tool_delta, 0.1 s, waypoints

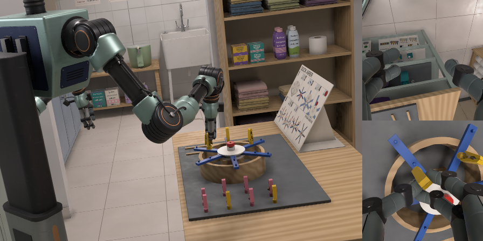R 36 610 1711, -8 97 21, 6 -21 98, 0, tips 0 -8 143, 12 11 147, -12 -4 141. L -464 615 2076, 16 97 19, 4 -20 98, 54, tips 0 36 145, 12 -35 147, -12 -35 146. Base. Camera 789, -4 30 95, 99 12 0

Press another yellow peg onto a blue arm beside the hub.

R502502508499500501500t500525484i500472484m500488493 L500499499500500500499t500500500i500500500m500500500 B500500500
